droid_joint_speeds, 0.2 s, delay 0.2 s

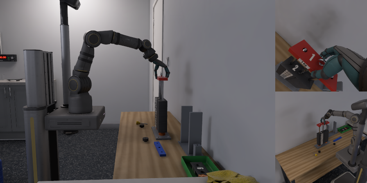R joints 28 12 47 93 -25 45 28, 536 112 363, -1 1 -100, 100 2 -1, 45, tips 13 11 105, 20 69 105, 6 69 106. Torso joints 529. Base. Camera 351 -1188 438, 3 99 -13, 100 -3 0

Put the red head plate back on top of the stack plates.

[-0.02, 0.00, -0.02, 0.06, -0.04, -0.06, 0.04, 0.62, 0.000, 0.000, 0.000, 0.000, 0.000, 0.000, 0.000, 0.000, 0.000, 0.000, 0.000, 0.000, 0.00]
